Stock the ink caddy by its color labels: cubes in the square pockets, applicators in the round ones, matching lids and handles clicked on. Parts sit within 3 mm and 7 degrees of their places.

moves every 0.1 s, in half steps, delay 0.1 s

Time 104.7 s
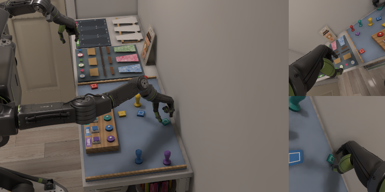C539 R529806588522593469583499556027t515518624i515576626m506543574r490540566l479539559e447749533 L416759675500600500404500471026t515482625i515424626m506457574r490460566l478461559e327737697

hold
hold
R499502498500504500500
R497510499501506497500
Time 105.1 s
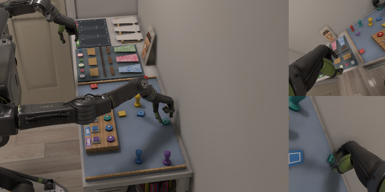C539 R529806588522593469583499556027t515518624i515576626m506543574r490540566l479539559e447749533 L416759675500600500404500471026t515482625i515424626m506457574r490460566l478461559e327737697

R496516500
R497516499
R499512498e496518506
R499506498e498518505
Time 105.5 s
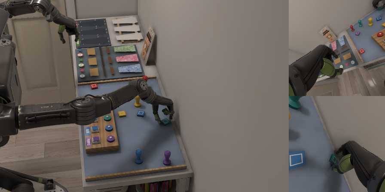C539 R529810588522592469584498554027t515518624i515576626m506543574r490540566l479539559e447751534 L416759675500600500404500471026t515482625i515424626m506457574r490460566l478461559e327737697

R498502496
hold
hold
Rt500505500i500492499
Rt500512500i500486499
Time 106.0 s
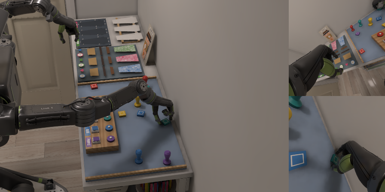C539 R529810588522592469584498554026t515518624i515576626m506543574r490540566l479539559e447753534 L416759675500600500404500471026t515482625i515424626m506457574r490460566l478461559e327737697

Ri500487500
R501502497500500500500t501512500i500495500
Rt502504499i501497499
Rt502509497i502492497m500500498r500500498l500500498
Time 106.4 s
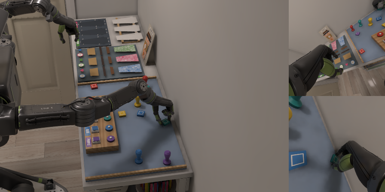C539 R528810588522592469584498554017t514523625i515566626m506543574r490540566l479539559e447753534 L416759675500600500404500471026t515482625i515424626m506457574r490460566l478461559e327737697

Rt502514496i502486496m500500497r500500497l501500497
Rt502516496i502487496m500500497r500500497
R499498498t502517496i502487496m500500497r500500497l501501497
R499488498m500500497r500500497
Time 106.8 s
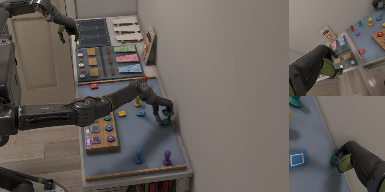C539 R529810588522592469584499554016t514523624i515565625m507544572r490540564l479539557e447753535 L416759675500600500404500471026t515482625i515424626m506457574r490460566l478461559e327737697

R497474499t502514497i501489497m500500497r500500497l500500498
R484460498500502500500t501509498i500493498m500500497r500500497l500500498
R465454496500506500500t501508499i500494499m500500497l500500498
R438462494500510500500m500500497r500501498l500501498
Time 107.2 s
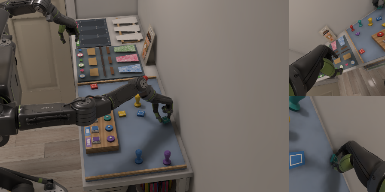C539 R527806588521592468584499554016t515523624i515566625m507544568r490540560l479540554e447750532 L416760675500600499404500471026t515482625i515424626m506457574r490460566l478461559e327737697

R412476493500514500500t501510498i501491498m500500497
R401484493500516500500t501511498i502489497m500501498r500501498l500501499
R399484494501516502500t501512497i502487496m500501498l500501499
R399486494499516503500t501513497i502486496r499501499e501492478
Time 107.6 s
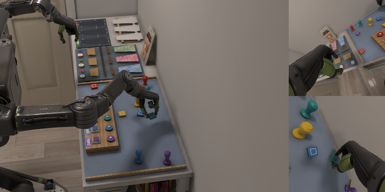C539 R510800587519592467589498546016t515524624i515566626m507544564r490541558l479541552e449744522 L416759675500600500404500471026t515482625i515424626m506457574r490460566l478461559e326737697

R398486492498516501500t501515497i502485496r499501499l500501499 Le498502501
R399486494498516501500
R399486494499516503500r500501499
R397486495501516502500r500501499
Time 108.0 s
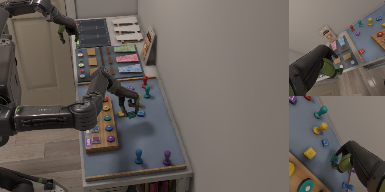C539 R489798586516592465594498535016t515524624i515566625m507545563r490542557l478542551e450742518 L416760675500600499404500471026t515482625i515424626m506457574r490460566l478461559e327737697

R397488495501516502500
R397488495499516503500e497482532
R400490496499514503500e494458536
R411492496498514501500e490446542
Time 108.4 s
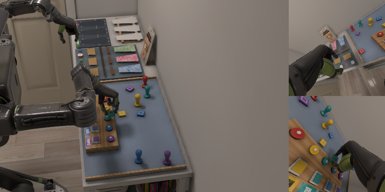C539 R466795585511593465597498524016t515524625i515566625m507545563r490543556l478542551e449739521 L416759675500600500404500471026t515482625i515424626m506457574r490460566l478461559e327737697

R426496495498512501500e488452542
R453506497499508503500e490470533
R479518498t501513497i502487496e494484520
R495514498t501511497i502489497e495488513
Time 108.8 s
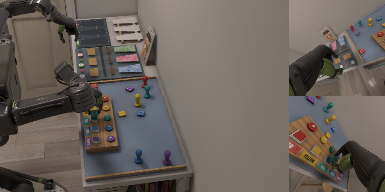C539 R451795584508593464599498516016t515524625i515566625m507545563r490543556l478542551e447730528 L416759675500600499404500471026t515482625i515424626m506457574r490460566l478461559e327737697

R499504498t500507498i501493498e495488509
Rm500500501r500500501l501500501e496490506
Rl501499501
Rm500500502r500500501
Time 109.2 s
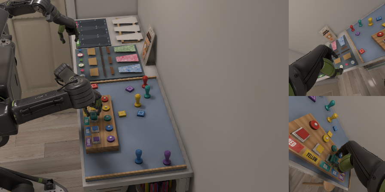C539 R450797584507593463599499516017t514523624i515566625m507545563r490543556l478542551e446727529 L416760675500600500404500471026t515482625i515424626m506457574r490460566l478461559e327738697

R499500498
hold
hold
R500506500500504500500
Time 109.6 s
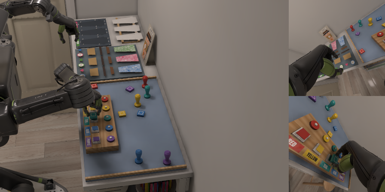C539 R450797584507593463599499516017t514524624i515566625m507545565r490542557l479541552e446727530 L416759675500600500404500471026t515482625i515424626m506457574r490460566l478461559e327738697

R502514504502508499500
R501514502502506499500
R499512498
R499508498
